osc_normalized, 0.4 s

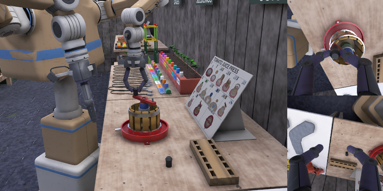R 376 -322 256, 21 2 -98, -59 80 -11, 56, tips 0 -37 146, 0 36 146. L 282 126 188, 1 -2 -100, 97 26 0, 16, tips 0 16 145, 0 -16 146. Base. Camera 802 -898 533, -40 86 -31, 91 42 -2

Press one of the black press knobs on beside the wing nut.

[-0.002, 0.000, 0.001, 0.000, 0.000, 0.000, 0.10, 0.000, 0.000, 0.000, 0.000, 0.000, 0.000, -0.004, 0.002, -0.064, 0.000, 0.000, 0.000, 1.00, 0.000, -0.018, -0.015, 0.000, 0.025, -0.025, 0.000, 0.000, 0.000]
